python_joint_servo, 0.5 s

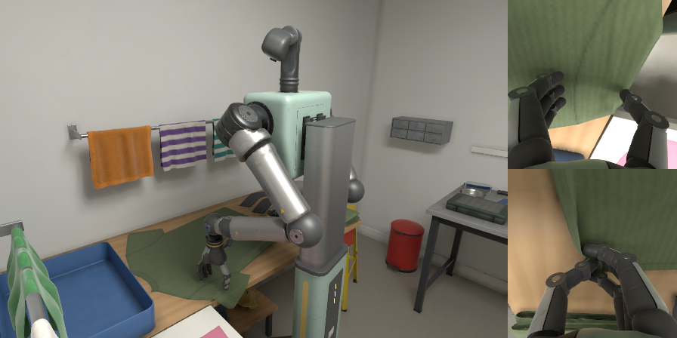R joints -38 -3 1 122 17 -82 -20, 232 -252 807, 2 0 -100, 100 0 2, 0, tips 0 0 141, 23 -3 142, 0 15 148, -23 -6 141. L joints -47 -1 1 127 -2 -78 0, 193 235 813, 4 0 -100, -100 0 -4, 86, tips 0 53 145, 23 -50 147, 0 -51 147, -23 -50 146. Torso joints 886. Base. Camera -517 906 1550, 59 -75 -30, -78 -62 1
right.servo_j([-0.671, -0.059, 0.012, 2.136, 0.296, -1.437, -0.342])
right.gripper.move(0.000)
right.move_thumb(0.000, 0.000, 0.141)
right.move_index(0.023, -0.003, 0.142)
right.move_middle(0.000, 0.015, 0.148)
right.move_ring(-0.023, -0.006, 0.141)
left.servo_j([-0.820, -0.016, 0.017, 2.212, -0.030, -1.357, 0.005])
left.gripper.move(0.086)
left.move_thumb(0.000, 0.053, 0.145)
left.move_index(0.023, -0.050, 0.147)
left.move_middle(0.000, -0.051, 0.147)
left.move_ring(-0.023, -0.050, 0.146)
torso.move(0.886)
base.move(0.000, 0.000, 0.000)

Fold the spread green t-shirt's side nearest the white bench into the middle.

right.move_thumb(0.000, 0.017, 0.129)
right.move_index(0.023, -0.007, 0.140)
right.move_middle(0.000, -0.007, 0.140)
left.servo_j([-0.811, 0.008, -0.001, 2.163, -0.012, -1.309, 0.017])
left.move_thumb(0.000, 0.052, 0.145)
left.move_index(0.023, -0.050, 0.146)
left.move_ring(-0.023, -0.049, 0.146)
